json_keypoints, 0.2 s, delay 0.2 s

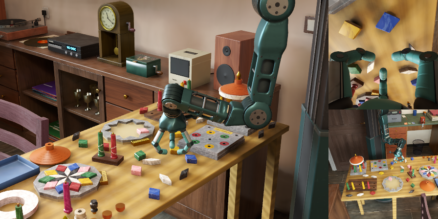R 368 -56 890, 1 -1 -100, -4 100 -1, 40, tips 0 -28 136, 25 14 136, -24 14 137. Base. Camera 326 1380 1615, 4 -93 -37, -100 -5 0
{"arm": {"points": [367.7, -54.6, 1009.9, 369.7, -85.8, 890.2, 367.2, -26.1, 889.5], "thumb": [0.0, -27.9, 136.4], "index": [24.7, 14.2, 136.2], "middle": [-24.4, 14.1, 136.6]}, "base": [0.0, 0.0, 0.000]}

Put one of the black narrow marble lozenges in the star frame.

{"arm": {"points": [335.2, 13.5, 999.1, 338.9, -17.1, 879.3, 331.4, 42.3, 878.9], "thumb": [0.0, -27.8, 136.0], "index": [24.7, 14.0, 136.6], "middle": [-24.6, 13.9, 136.9]}}
